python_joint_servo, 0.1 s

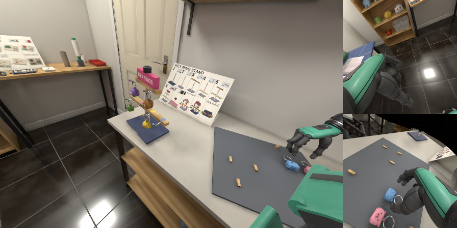R joints 99 108 -88 43 124 -115 -100, 144 -697 891, -19 19 -96, 69 72 0, 58, tips 15 10 124, 24 83 125, 6 83 125, -10 40 66, -21 39 60. L joints 96 141 -39 127 115 -85 35, 253 462 1118, 11 -17 -98, -82 -57 1, 96, tips 15 12 123, 21 -106 124, 4 -106 125, -13 -107 122, -28 -104 102. Torso joints 161. Base. Head -31 23. Camera 184 -48 1220, 68 -47 -56, -50 -86 12
right.servo_j([1.734, 1.893, -1.535, 0.746, 2.167, -2.006, -1.742])
right.gripper.move(0.058)
right.move_thumb(0.015, 0.010, 0.124)
right.move_index(0.024, 0.083, 0.125)
right.move_middle(0.006, 0.083, 0.125)
right.move_ring(-0.010, 0.040, 0.066)
right.move_little(-0.021, 0.039, 0.060)
left.servo_j([1.670, 2.463, -0.675, 2.208, 2.015, -1.476, 0.610])
left.gripper.move(0.096)
left.move_thumb(0.015, 0.012, 0.123)
left.move_index(0.021, -0.106, 0.124)
left.move_middle(0.004, -0.106, 0.125)
left.move_ring(-0.013, -0.107, 0.122)
left.move_little(-0.028, -0.104, 0.102)
torso.move(0.161)
base.move(0.000, 0.000, 0.000)
head.move(-0.541, 0.396)

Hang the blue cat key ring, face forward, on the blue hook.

right.servo_j([1.734, 1.903, -1.535, 0.764, 2.164, -1.997, -1.737])
right.move_index(0.023, 0.084, 0.125)
right.move_middle(0.006, 0.082, 0.125)
right.move_ring(-0.010, 0.040, 0.065)
right.move_little(-0.021, 0.039, 0.059)
